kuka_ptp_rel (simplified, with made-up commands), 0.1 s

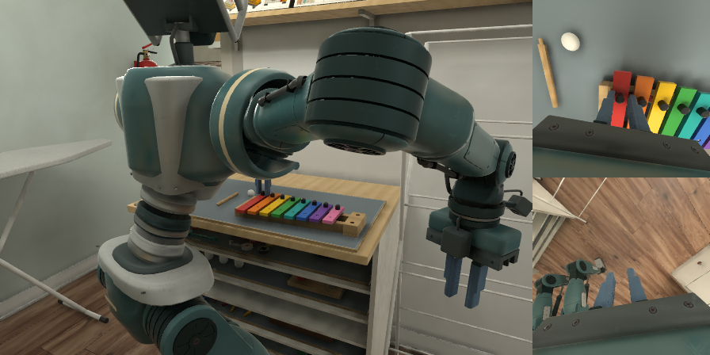R joints 65 124 -85 127 -88 69 15, 189 -499 125, 0 0 -100, -21 -98 0, 23. L joints 66 52 -79 113 -106 88 -106, 407 213 66, -1 0 -100, 24 -97 0, 24. Torso joints 355. Base. Camera -348 -666 460, 63 72 -29, 75 -66 -2

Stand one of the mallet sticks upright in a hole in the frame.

L: PTP_REL {A1 0.57, A2 0.32, A3 0.51, A4 0.41, A5 0.77, A6 0.74, A7 0.96}
L: GRIP(27.6)
